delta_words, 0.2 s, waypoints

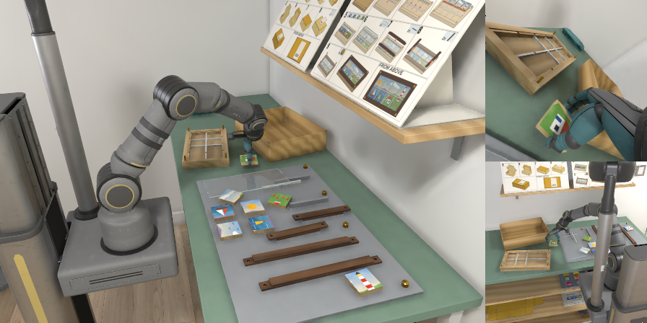R 2 590 1189, -1 100 0, -8 0 100, 53, tips 13 6 105, 18 71 105, 3 72 105. Base. Camera 631, -1 45 89, 100 3 0

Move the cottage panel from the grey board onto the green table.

R left 1 down 7 cw 1 close 15t500514499i500490499m500494499 B500500500
